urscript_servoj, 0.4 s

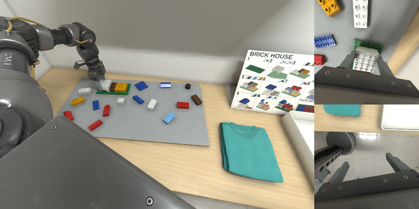R joints 160 65 -135 143 -84 32 121, 312 -409 284, 0 0 -100, 61 -79 0, 110. L joints 101 69 -122 74 -69 9 35, 455 640 55, 1 1 -100, 87 48 1, 62. Torso joints 736. Base. Head 32 51. Camera 115 40 606, 53 33 -78, 53 -85 0
servoj([2.7943, 1.1320, -2.3533, 2.4883, -1.4587, 0.5614, 2.1081]) # right
rq_move(1) # right
servoj([1.7557, 1.2025, -2.1283, 1.2930, -1.2105, 0.1585, 0.6083]) # left
rq_move(110) # left
set_torso([0.736])
set_base([0.000, 0.000, 0.0000])
set_head([0.5580, 0.8910])

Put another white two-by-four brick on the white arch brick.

servoj([2.7934, 1.1309, -2.3530, 2.4879, -1.4580, 0.5611, 2.1086]) # right
servoj([1.7500, 1.1980, -2.1298, 1.2841, -1.2109, 0.1673, 0.6047]) # left
rq_move(82) # left
set_base([0.000, 0.000, -0.0003])
